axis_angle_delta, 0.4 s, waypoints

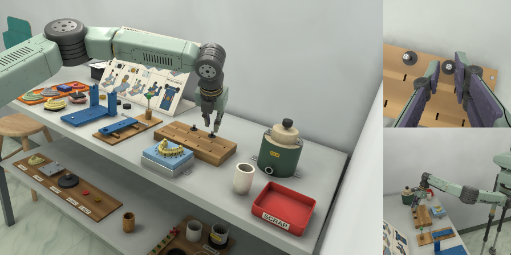R 743 -431 83, 49 -3 -87, -8 -100 0, 20. Base. Camera -88 -561 461, 88 20 -43, 27 -96 10

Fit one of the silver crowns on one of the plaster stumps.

position: 0.7 -0.3 -2.0; rotation: -0.21 -0.87 0.45 2.2
base: 0.0 0.0 0.0
